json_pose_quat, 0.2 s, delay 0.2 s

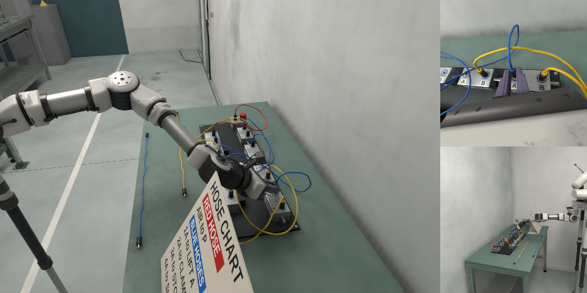R 975 -139 72, 81 14 -56, 18 -98 2, 12. Base. Camera 683 -739 648, 18 82 -55, 97 -23 -2
{"arm": {"position": [0.975, -0.139, 0.072], "rotation": [0.035, -0.880, -0.086, -0.467], "gripper": 0.012}, "base": [0.000, 0.000, 0.000]}

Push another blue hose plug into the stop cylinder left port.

{"arm": {"position": [0.975, -0.139, 0.053], "rotation": [0.035, -0.881, -0.086, -0.464], "gripper": 0.000}}
